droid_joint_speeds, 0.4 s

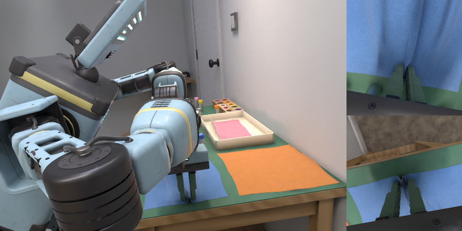R joints 133 63 -94 132 94 -90 -20, 400 -256 813, 0 0 -100, -100 1 0, 15. L joints 136 6 -95 107 -82 83 10, 388 -50 813, 0 0 -100, -100 2 0, 7. Torso joints 262. Base. Camera 347 -805 1178, 7 96 -27, 99 -10 -11

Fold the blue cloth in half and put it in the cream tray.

[-0.01, 0.01, 0.01, -0.01, 0.01, 0.01, -0.01, 0.94, 0.00, 0.00, 0.00, 0.00, 0.00, 0.00, 0.00, 0.94, 0.000, 0.000, 0.000, 0.000]
